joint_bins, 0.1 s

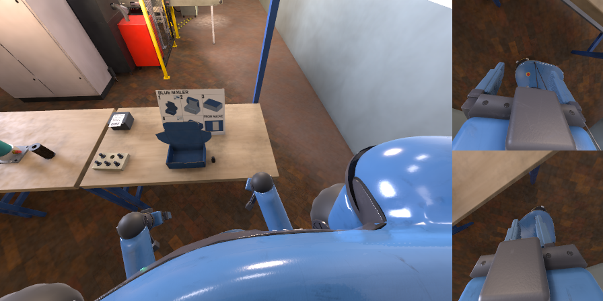R joints -5 -26 138 -9 -100 36, 305 -230 115, 21 -14 -97, -56 -83 0, 34. L joints 3 -29 139 0 -96 0, 304 231 112, 25 2 -97, 6 -100 0, 94. Torso joints 725. Base. Head -17 56. Camera 97 -19 839, 53 -17 -83, -29 -96 0

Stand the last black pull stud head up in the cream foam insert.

128 128 128 128 128 128 92 128 128 128 128 128 128 255 128 136 148 122 128 128
